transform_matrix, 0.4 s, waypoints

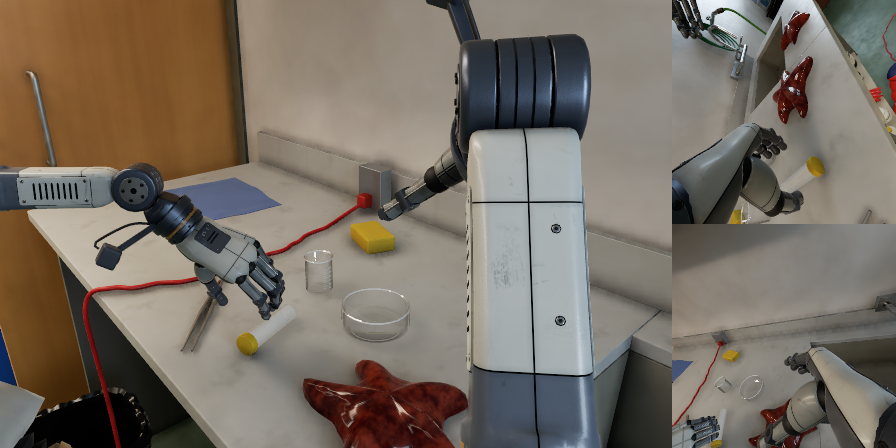R 492 -78 317, 8 75 -66, 98 -17 -8, 96, tips 15 -12 123, 21 106 124, 4 106 125, -13 107 122, -28 104 102. L 448 239 84, 35 14 -93, -42 91 -2, 63, tips 15 -9 124, 21 -87 125, 4 -87 125, -12 -88 121, -28 -89 109. Camera 123 -370 486, 59 71 -38, 77 -64 -1
right matrix: 0.177 0.981 0.078 0.492 0.638 -0.174 0.750 -0.078 0.750 -0.083 -0.657 0.317; gripper: 0.096; thumb: 0.015 -0.012 0.123; index: 0.021 0.106 0.124; middle: 0.004 0.106 0.125; ring: -0.013 0.107 0.122; little: -0.028 0.104 0.102
left matrix: -0.838 -0.417 0.351 0.448 -0.392 0.909 0.144 0.239 -0.379 -0.017 -0.925 0.084; gripper: 0.063; thumb: 0.015 -0.009 0.124; index: 0.021 -0.087 0.125; middle: 0.004 -0.087 0.125; ring: -0.012 -0.088 0.121; little: -0.028 -0.089 0.109

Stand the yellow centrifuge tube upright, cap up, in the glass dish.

right matrix: 0.177 0.981 0.078 0.493 0.638 -0.174 0.750 -0.078 0.750 -0.083 -0.657 0.316
left matrix: -0.851 -0.344 0.397 0.447 -0.310 0.939 0.147 0.238 -0.424 0.002 -0.906 0.071; thumb: 0.015 -0.008 0.124; index: 0.021 -0.085 0.125; middle: 0.004 -0.085 0.125; ring: -0.012 -0.086 0.121; little: -0.028 -0.089 0.110
